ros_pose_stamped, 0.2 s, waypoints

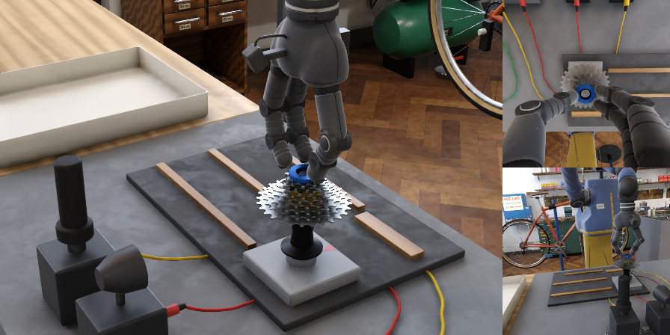R 866 -168 179, -1 0 -100, -18 -98 0, 27, tips 0 -26 176, 15 24 178, -15 24 178. Camera 1470 462 630, -56 -68 -47, -78 63 1
pose: {position: {x: 0.8664, y: -0.1684, z: 0.1793}, orientation: {x: 0.996, y: -0.090, z: -0.004, w: 0.002}}
gripper: {position: 0.0271}
thumb: {thumb_x: 0.0000, thumb_y: -0.0258, thumb_z: 0.1762}
index: {index_x: 0.0152, index_y: 0.0238, index_z: 0.1779}
middle: {middle_x: -0.0152, middle_y: 0.0238, middle_z: 0.1776}

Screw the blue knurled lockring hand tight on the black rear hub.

pose: {position: {x: 0.8668, y: -0.1680, z: 0.1795}, orientation: {x: 0.996, y: -0.091, z: -0.004, w: 0.001}}
gripper: {position: 0.0275}
thumb: {thumb_x: 0.0000, thumb_y: -0.0260, thumb_z: 0.1763}
index: {index_x: 0.0152, index_y: 0.0243, index_z: 0.1779}
middle: {middle_x: -0.0152, middle_y: 0.0244, middle_z: 0.1777}
